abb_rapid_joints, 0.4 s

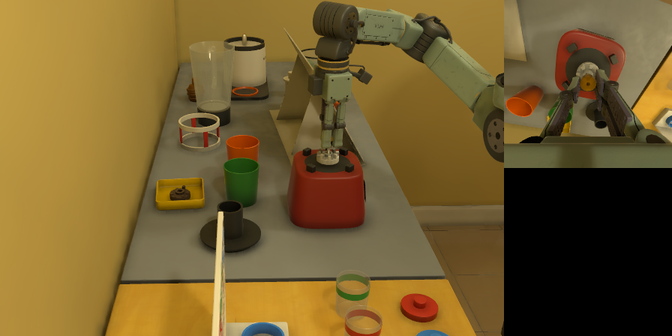R joints 64 105 -66 118 -65 103 -146, 607 -12 183, 0 0 -100, -43 90 0, 25. Torso joints 585. Base. Camera 563 1190 700, 15 -88 -45, -99 -17 0
MoveAbsJ [64.1,104.9,-65.6,117.8,-65.0,103.5,-145.6], vmax, fine, tool0;
g_MoveTo 24.9;
Set_torso [585.0];
Set_base [0.0,0.0,0.0];

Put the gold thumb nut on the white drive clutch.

MoveAbsJ [64.3,104.2,-66.2,118.6,-65.7,102.9,-145.5], vmax, fine, tool0;
g_MoveTo 13.9;
